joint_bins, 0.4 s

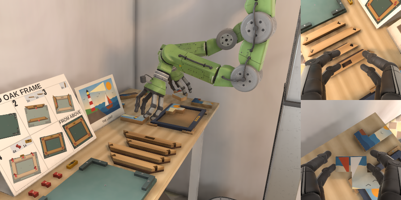R joints -8 -2 47 34 117 121 -1, 451 -240 82, -24 -40 -88, -85 53 0, 89, tips 18 -53 147, 18 53 147, -18 45 147, -18 -44 147. L joints -5 -9 2 110 119 110 -64, 437 271 130, 24 40 -88, 86 -50 0, 49, tips 18 33 146, 18 -32 147, -18 -32 147, -18 32 147. Torso joints 848. Base. Camera -17 1226 570, 39 -86 -34, -91 -42 2

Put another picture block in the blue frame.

109 126 121 141 143 184 213 181 128 128 128 128 128 128 128 128 128 128 128 128 128 128 128 128 128 128 128 99 128 128 128 128 128 128 128 128 128 128 128 128 128 128 128 128
